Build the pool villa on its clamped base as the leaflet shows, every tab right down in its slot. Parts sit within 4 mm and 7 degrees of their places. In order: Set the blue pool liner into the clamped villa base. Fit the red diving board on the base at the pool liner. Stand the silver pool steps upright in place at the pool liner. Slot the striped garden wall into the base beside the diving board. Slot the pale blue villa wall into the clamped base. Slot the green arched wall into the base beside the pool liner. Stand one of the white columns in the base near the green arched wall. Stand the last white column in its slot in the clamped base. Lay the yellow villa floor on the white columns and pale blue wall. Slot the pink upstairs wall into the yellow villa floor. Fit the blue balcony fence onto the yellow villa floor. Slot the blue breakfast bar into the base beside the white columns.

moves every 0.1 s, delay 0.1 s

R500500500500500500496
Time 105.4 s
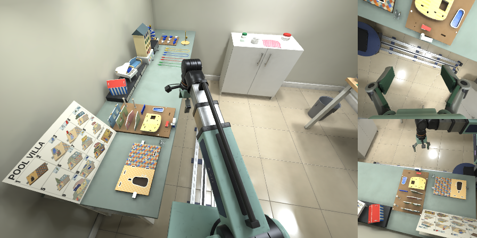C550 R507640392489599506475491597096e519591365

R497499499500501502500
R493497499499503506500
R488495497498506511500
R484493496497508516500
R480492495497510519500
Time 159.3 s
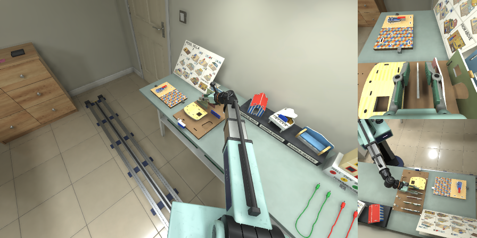C550 R539674450446553565576500564033e565640389

R500514500
R500519500
R500519500
R500518500
R500516500
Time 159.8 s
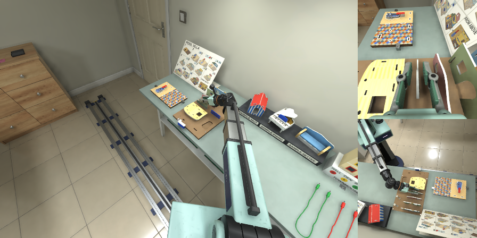C550 R539680450446554564576500564023e565644390

R500511500
hold
hold
hold
hold
R500500500500500500476
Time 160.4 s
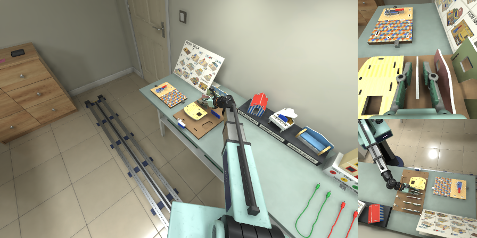C550 R539683450446554564576500565023e565648390

hold
hold
hold
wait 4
R500492500
R499485501
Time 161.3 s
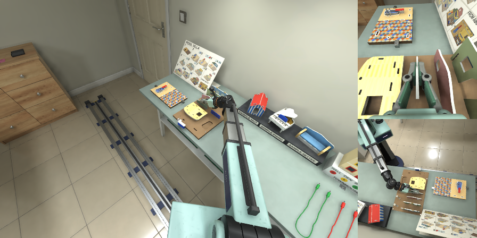C550 R539683450446554564576500565003e565648390

R493482506
R485485514
R473491526
R462495537
R454498545
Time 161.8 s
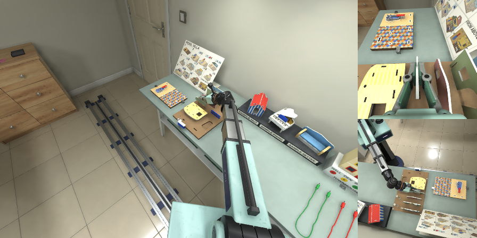C550 R535678454446554564576500565003e562643393

R449500549
R447501550
R447501551
R446500551
R446500551
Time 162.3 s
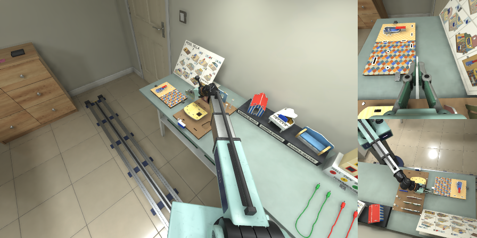C550 R515678474446554564576500564003e545644412

R446499551
R447499551
R447499551
R447499550
R451500547
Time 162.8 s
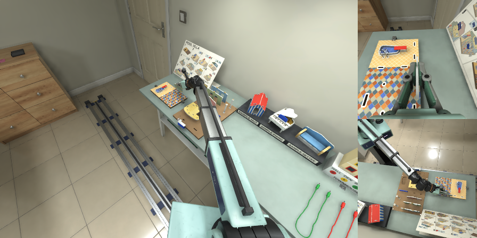C550 R493678495446554564576500565003e526644434

R456501542
R468505531
R479509520
R490508510
R495505504
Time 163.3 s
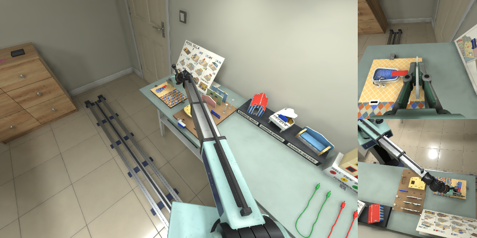C550 R477679510446554564576500564003e511645449

hold
hold
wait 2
R500501500
R500503500
R500505500
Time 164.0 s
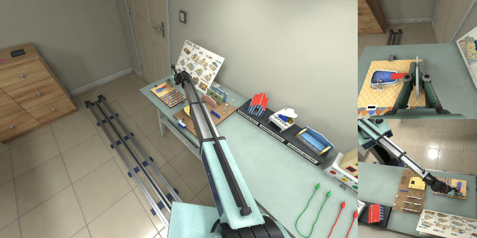C550 R476680511446554564576500565003e510646450

R500506500
R500507500
R500507500
R500507500
hold
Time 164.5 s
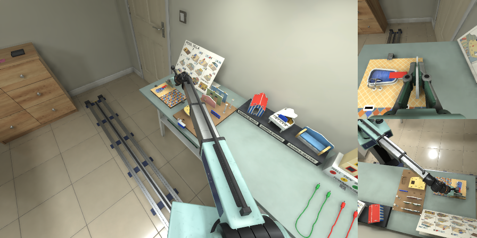C550 R476683511446554564576500565003e510649450

hold
hold
R500502500500500500518
hold
hold
hold
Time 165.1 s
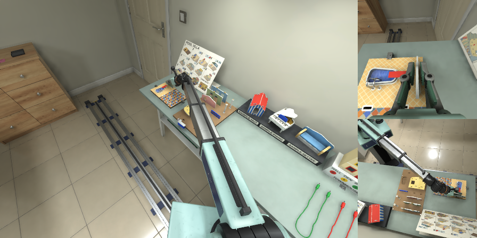C550 R476684511446554564576500565022e510650450

hold
hold
R500487500
R501475500
R505466498
R511466495
